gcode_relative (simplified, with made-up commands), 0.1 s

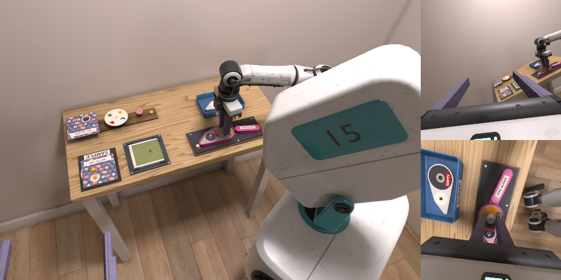R 494 -233 847, 0 -1 -100, -91 42 0, 27. L 349 382 1202, 84 -53 -10, -53 -78 -33, 128. Base. Camera 89 349 1667, 39 -48 -78, -75 -67 4

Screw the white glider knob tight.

T1 G91 G1 X-0.4 Y-0.2 Z0.0 A0.1 B-0.2 C0.0 S0.1
